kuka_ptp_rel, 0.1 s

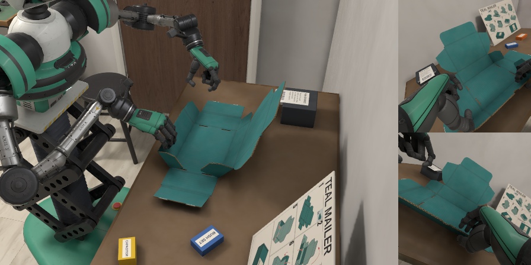R joints 39 37 -61 134 -3 -83 71, 440 -27 56, 31 15 -94, 95 3 32, 14, tips 17 31 124, 25 61 125, 4 61 125, -12 59 121, -27 61 109. L joints 34 62 -23 124 68 -64 37, 480 175 120, -5 -36 -93, -97 22 -3, 32, tips 16 -15 108, 16 -79 109, 6 -43 74, -10 -40 66, -22 -39 60. Torso joints 227. Base. Camera 870 -901 861, -27 73 -63, 94 33 -2

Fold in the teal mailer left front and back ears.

R: PTP_REL {A1 1.52, A2 0.37, A3 0.46, A4 1.16, A5 2.43, A6 -0.94, A7 -0.82}
R: GRIP(22.5)
R: SET_thumb({thumb_x -0.1, thumb_y -2.6, thumb_z 0.0})
R: SET_index({index_x -1.2, index_y 2.8, index_z 0.0})
R: SET_middle({middle_x 0.0, middle_y 2.7, middle_z 0.1})
R: SET_ring({ring_x 0.0, ring_y 2.8, ring_z 0.4})
R: SET_little({little_x 0.4, little_y 2.0, little_z 0.0})
L: PTP_REL {A1 -4.18, A2 2.11, A3 1.97, A4 2.44, A5 -2.04, A6 2.32, A7 5.62}
L: GRIP(31.5)
